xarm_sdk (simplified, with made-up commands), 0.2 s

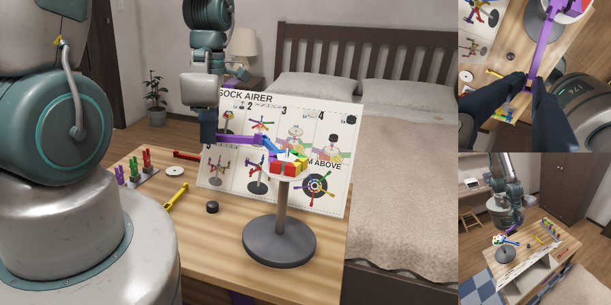R 355 49 251, -8 -5 -100, -82 -56 9, 19. Camera -121 -410 543, 69 58 -44, 65 -76 1
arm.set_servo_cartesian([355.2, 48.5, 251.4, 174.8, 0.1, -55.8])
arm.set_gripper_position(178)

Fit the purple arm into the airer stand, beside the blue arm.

arm.set_servo_cartesian([348.0, 12.5, 256.7, 174.4, -0.9, -52.8])
arm.set_gripper_position(0)
